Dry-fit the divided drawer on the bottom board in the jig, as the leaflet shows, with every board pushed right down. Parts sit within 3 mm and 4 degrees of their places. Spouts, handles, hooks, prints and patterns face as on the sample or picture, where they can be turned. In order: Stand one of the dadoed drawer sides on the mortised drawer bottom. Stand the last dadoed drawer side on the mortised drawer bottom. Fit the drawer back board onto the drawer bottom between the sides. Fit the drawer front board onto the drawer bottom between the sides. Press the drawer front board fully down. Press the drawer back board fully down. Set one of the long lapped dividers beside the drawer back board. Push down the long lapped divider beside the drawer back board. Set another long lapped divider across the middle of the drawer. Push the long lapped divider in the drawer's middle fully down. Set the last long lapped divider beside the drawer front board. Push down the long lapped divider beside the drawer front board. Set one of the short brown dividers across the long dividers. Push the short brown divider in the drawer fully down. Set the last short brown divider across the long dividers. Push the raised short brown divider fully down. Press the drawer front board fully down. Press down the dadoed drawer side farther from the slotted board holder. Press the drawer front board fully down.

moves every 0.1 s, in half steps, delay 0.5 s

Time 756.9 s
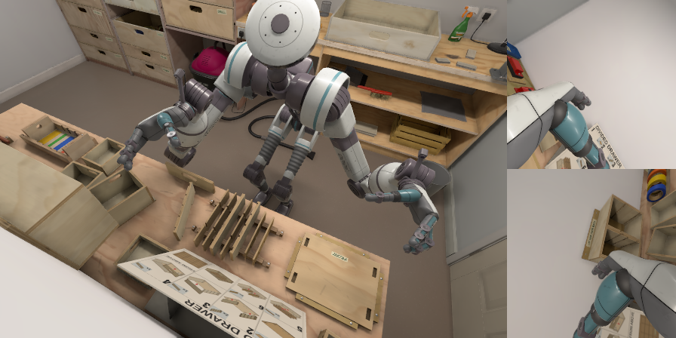C551 R438609352515492401406531483119t521486652i530630654m506630655e419708443 L588631319406491466465511593119t521513652i530370654m506370654e642738423

hold
R500494500e523508488 L500496500
R501482502e567516468 L501484502e511480506
R503468501e597512457 L503470501e518464507
R503456501e604496454 L503458501e517454504
R503448501e604480452 L501448502498500501500e516450497
R500448500498502501500e593472457 L498446501e515450494
R499454498e573470472 L500454500e511456495
R499460498e561468479 L500460500e506460498
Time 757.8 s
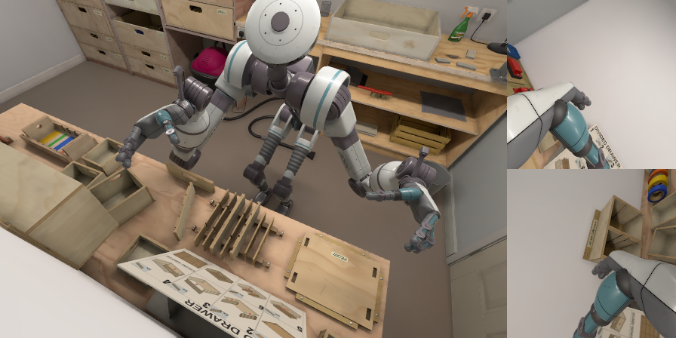C551 R438606353516492402407531483119t521486652i530630654m506630655e425710440 L588628319406491466465511593119t521513652i530370654m506370654e643736423

R500464500e552468485 L500464500e503462501
R500464500e551466487 L500464500e502462499
R500462500e558462482 L500460500e503460497
R500462500e558460482 L500462500e502460499
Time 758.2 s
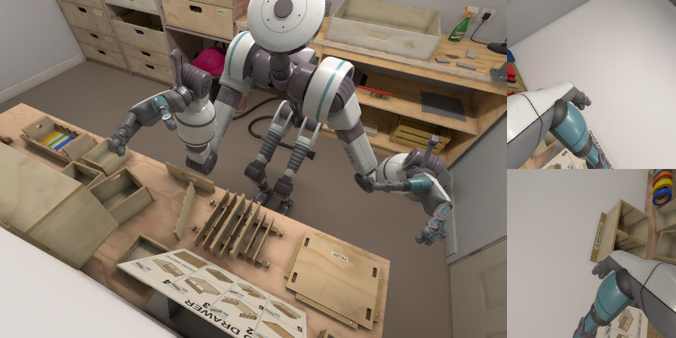C551 R438595353516492402406530483119t521486652i530630654m506630655e447706430 L588617319406491466465512593119t521513652i530370654m506370654e647725423

R502462499e560458483 L500462500e502460499
R500462500e567456483 L500462500e502460499
R499468498e576458485 L499466498e502462504
R498482496e582464494 L499478498502500499500e496468512
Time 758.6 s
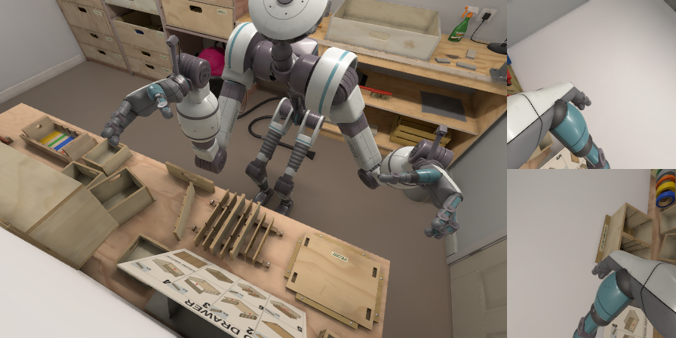C551 R438586353515492402406530483119t521486652i530630654m506630655e458699426 L588608319406490466465512593119t521513652i530370654m506370654e648716422

R499494498502500499500e574476491 L499494498e498482512
R500502500e544490490
hold
L500496500
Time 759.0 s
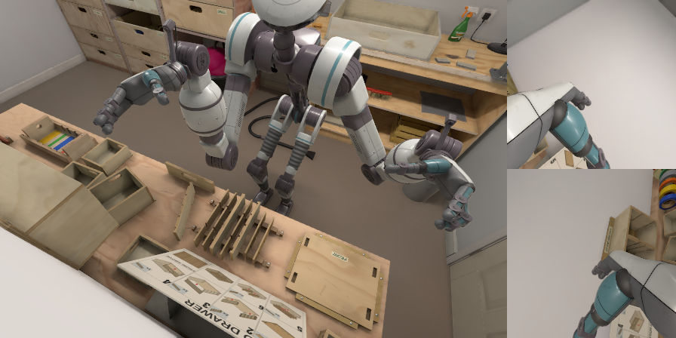C551 R438578353516492402406530483119t521486652i530630654m506630655e472690422 L588600319406490466465512593119t521513652i530370654m506370654e649708422

hold
hold
B497497498
B493492495
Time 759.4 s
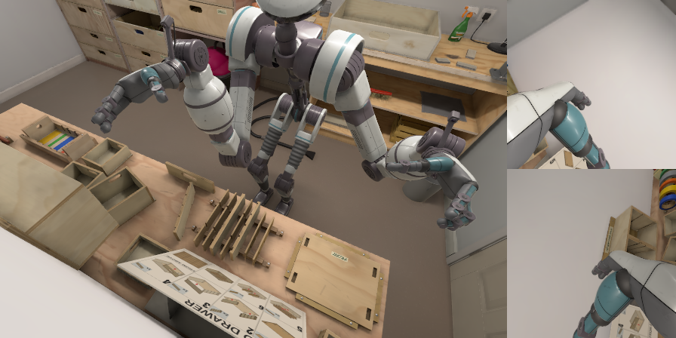C551 R438577352516493402406531483119t521486652i530630654m506630655e486685421 L588599319406491466465511593119t521513652i530370654m506370654e648704424

B487486491
B481480487
B476475484
B472472482
B469469480
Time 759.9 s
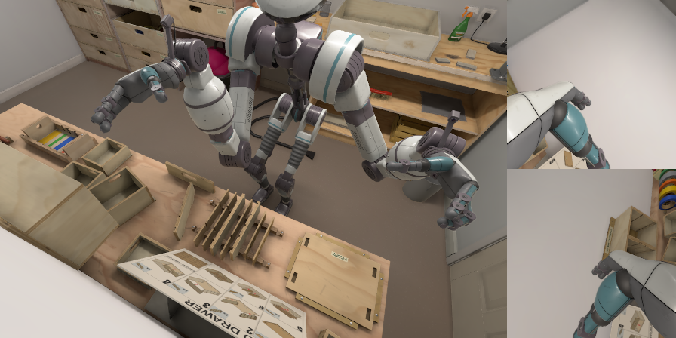C551 R438577353515493401406531483119t521486652i530630654m506630655e486685421 L588599319406491466465511593119t521513652i530370654m506370654e648704424

B468467478
B467466478
B467466478
B468467479
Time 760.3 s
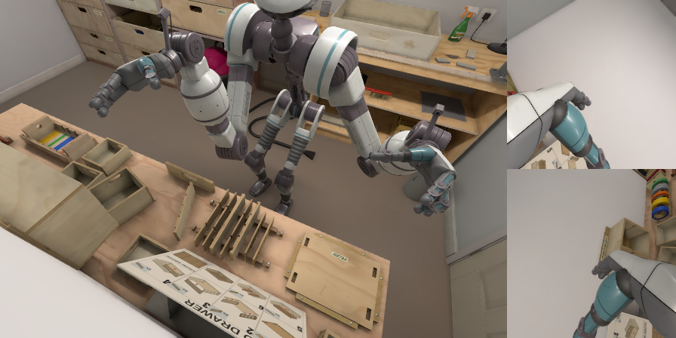C551 R430577368512492401406531487119t521486652i530630654m506630655e481685434 L579598329405491470469511594119t521513652i530370654m506370654e643704431

B470469480
B473473482
B478477485
B483482488
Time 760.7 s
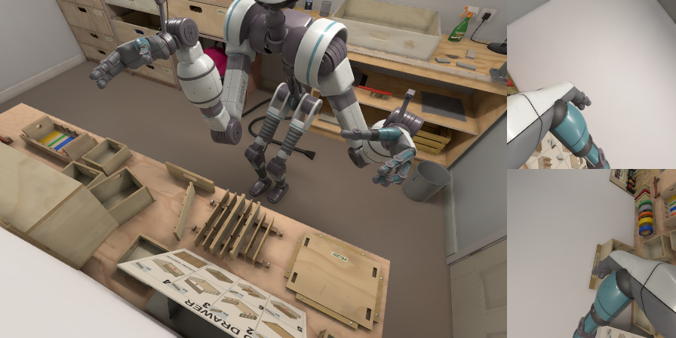C551 R419577396505492400405531493119t521486652i530630654m506630655e473684458 L564598347403491476475511596119t521513652i530370654m506370654e636704445

B488487492
B494493496
hold
hold
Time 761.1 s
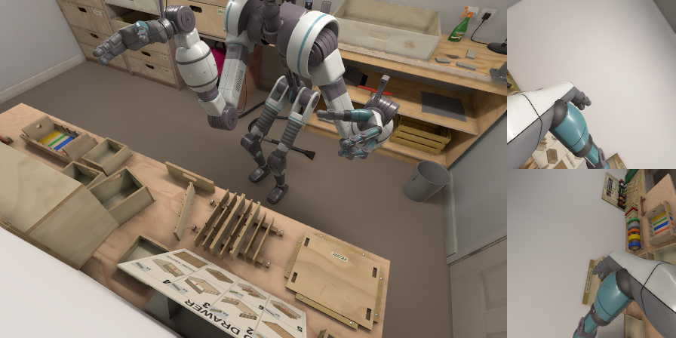C551 R409576423499492400405531498119t521486652i530630654m506630655e468684482 L552598366402491482481511597119t521513652i530370654m506370654e629704459

hold
hold
hold
E502499
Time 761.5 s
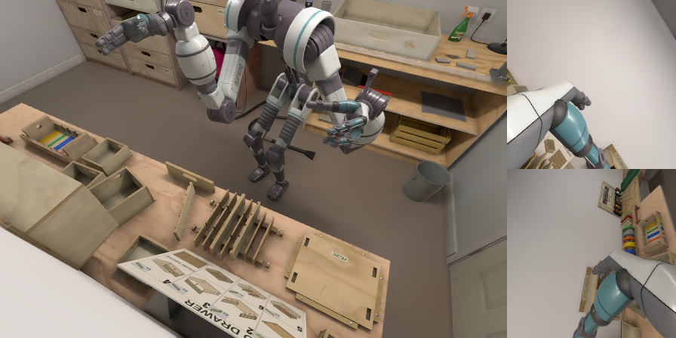C551 R405576435497492400405531501119t521486652i530630654m506630655e466684492 L547598374402491484483511598119t521513652i530370654m506370654e626704465

E518496
E548489
E581482
E604476
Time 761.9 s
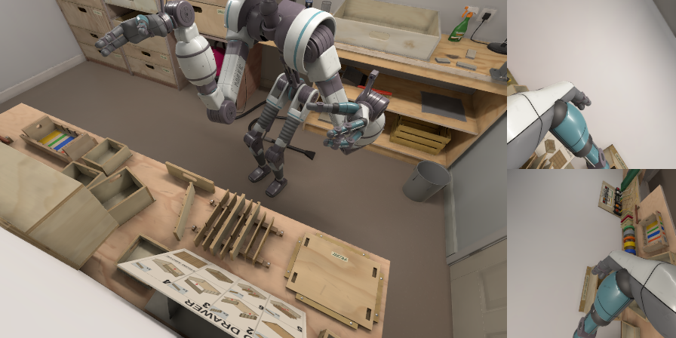C551 R406577434497492400405531501119t521486652i530630654m506630655e466684492 L547598373402491484483511598119t521513652i530370654m506370654e626704464

E610474
E597477
E567485
hold
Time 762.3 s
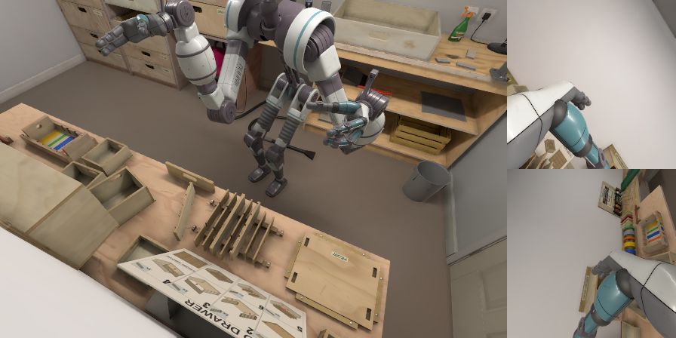C551 R406577434497492400405531501119t521486652i530630654m506630655e466684492 L547598373402491484483511598119t521513652i530370654m506370654e626703464

hold
hold
hold
hold
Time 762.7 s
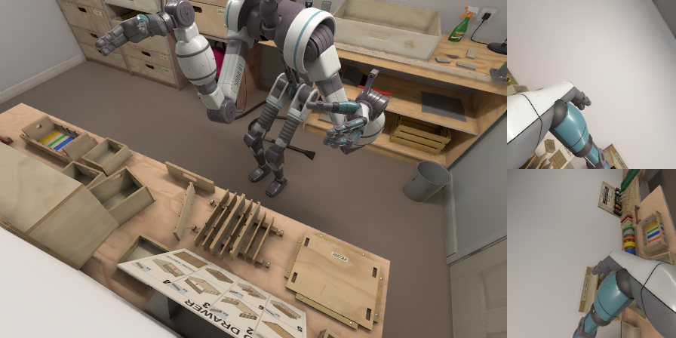C551 R406577434497492400405531501119t521486652i530630654m506630655e466684492 L547598373402491484483511598119t521513652i530370654m506370654e626703465

hold
L488504497496502496500t500499500i500501500m500501500
L476508495491506489500t500496501i500504501m500504500
L460514492487508481500t500493501i500507501m500508500
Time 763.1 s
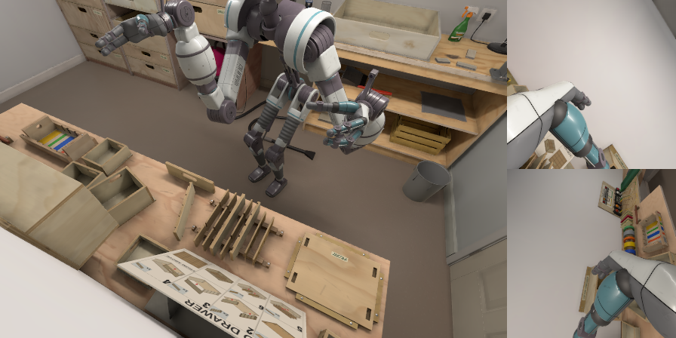C551 R406577434497492400405531501119t521486652i530630654m506630655e466684492 L547598373402491484483511598119t521513652i530370654m506370654e626703465

L450518491483510477500t500491501i500509501m500510500
L444520489479512473500t500490500i500510500m500510500
L443520489477512473500t500490500i500510500m500510500
L441522489477512473500t500490500i500510500m500511500
L443524489477512473500t500489500i500510500m500511500
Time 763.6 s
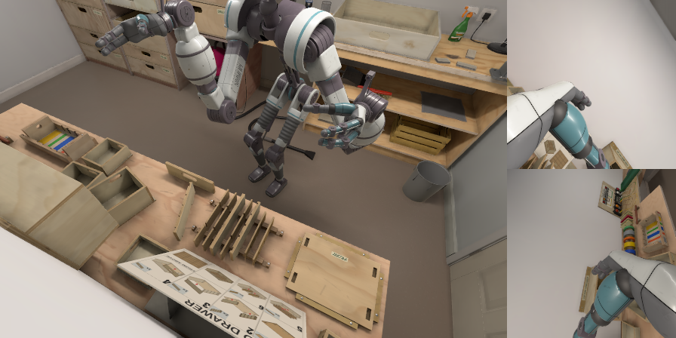C551 R406577434497492400405531501119t521486652i530630654m506630655e466684492 L543600373401496487487516598118t522511653i530373654m506373654e627702464

L444524491476512471500t500489500i500510500m500511500
L444524491475512473500t500489500i500510500m500511500
L446524491477514473500t500490500i500510500m500511500
L450526491477514473500t500490500i500511500m500511500
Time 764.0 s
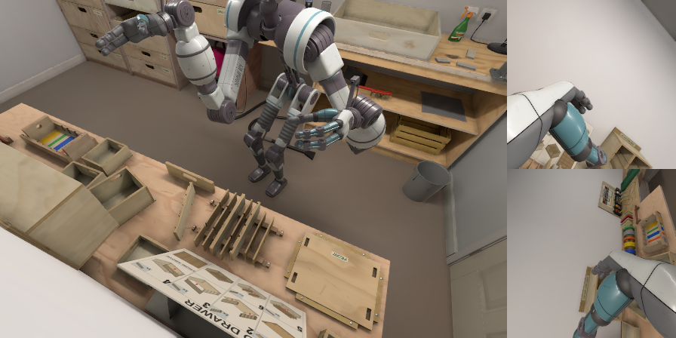C551 R406577434497492400405531501119t521486652i530630654m506630655e466684492 L531605371401514495500533594091t522498653i530387655m506386654e633695457

L452528491475512475500t500491500i500511500m500511500
L454530494475512475500t500491500i500511500m500510500
L458528494475514475500t500491500i500511500m500510500
L460530492473514477500t500490500i500507500m500510500
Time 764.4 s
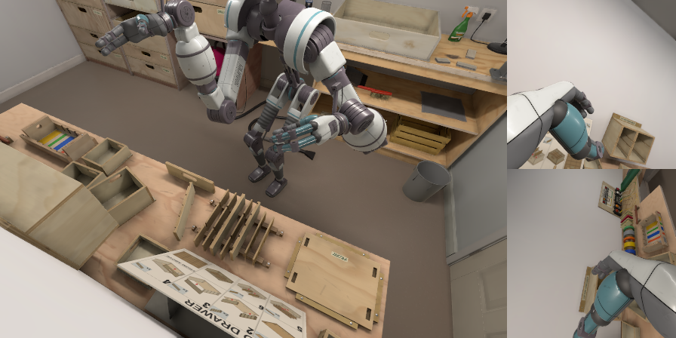C551 R406577434497492400405531501119t521486652i530630654m506630655e466684492 L518611369406535500517548586064t522485653i530400655m506400655e638685448

L462532492473514477500t500490500i500507500m500505500
L464534490475514477500t500501500i500503500m500501500
L468534490475516477500t500494498i500508498m500503499
L470534490473516477500t500499500i500501500m500502500
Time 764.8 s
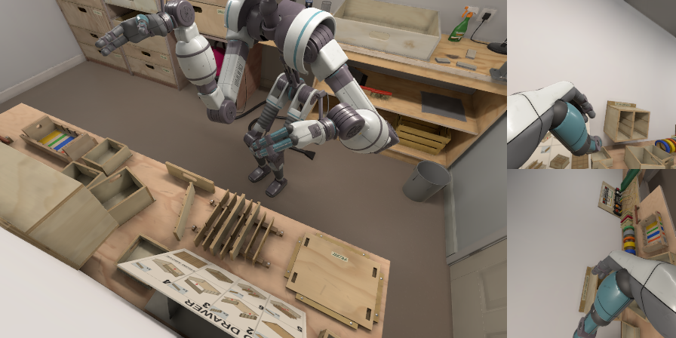C551 R406577434497492400405531501119t521486652i530630654m506630655e466684492 L508619367415553501536557574039t522473653i530414655m506414655e642674439

L474534491473516477500t500496500
L477536489473516477500t500498500i500501500m500501500
L479536487475516479500t501487496i500509497m500505498
L481536487475516479500t500499500i500499500m499500500
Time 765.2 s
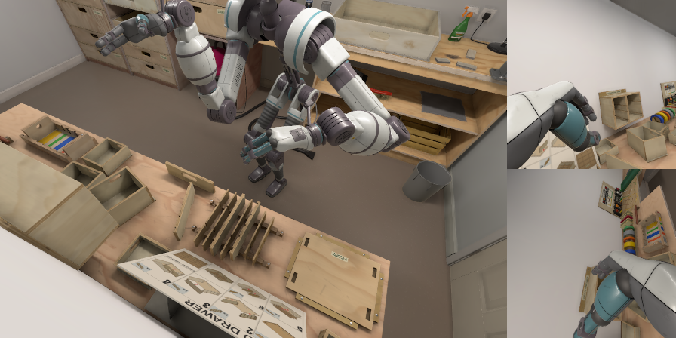C551 R406577434497492400405531501119t521486652i530630654m506630655e466684492 L500626365426567498554562557024t522466653i530422655m506420655e643663431

L485538485473516479500m500499501
L489538485473516479500t499506502
L491538483473518479500m500499500
L493538482475518477500
